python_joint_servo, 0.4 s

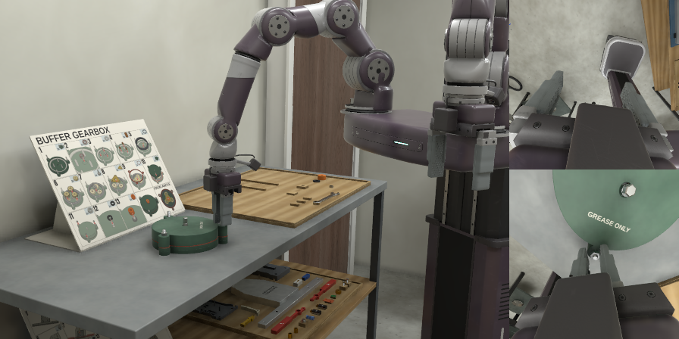R joints 8 37 49 74 0 20 -20, 437 -241 62, 0 0 -100, 21 -98 0, 21. L joints 39 -2 23 131 0 27 -39, 248 341 274, 0 0 -100, 0 -100 0, 94. Torso joints 864. Base. Camera 973 1089 483, -42 -89 -20, -91 42 1
right.servo_j([0.140, 0.649, 0.863, 1.286, 0.005, 0.344, -0.354])
right.gripper.move(0.021)
left.servo_j([0.683, -0.028, 0.397, 2.294, 0.000, 0.478, -0.683])
left.gripper.move(0.094)
torso.move(0.864)
base.move(0.000, 0.000, 0.000)

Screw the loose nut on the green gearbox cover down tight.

right.servo_j([0.139, 0.653, 0.858, 1.291, 0.001, 0.342, -1.218])
